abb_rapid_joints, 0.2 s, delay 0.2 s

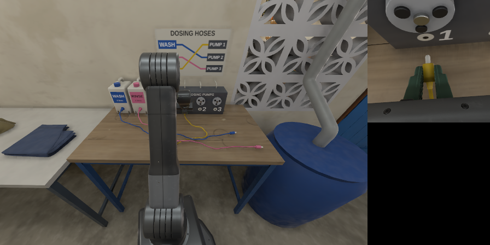R joints 15 36 82 -2 28 2, 655 -227 59, 54 -16 -83, -27 -96 1, 16. Torso joints 348. Base. Camera -84 -23 553, 77 -20 -61, -26 -97 0
MoveAbsJ [14.7,35.8,82.4,-2.1,27.5,2.4], vmax, fine, tool0;
g_MoveTo 16.2;
Set_torso [348.2];
Set_base [0.0,0.0,0.0];

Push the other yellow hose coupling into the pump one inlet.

MoveAbsJ [14.4,36.0,82.6,-2.3,27.2,2.9], vmax, fine, tool0;
g_MoveTo 0.3;
Set_base [-0.1,0.0,0.0];
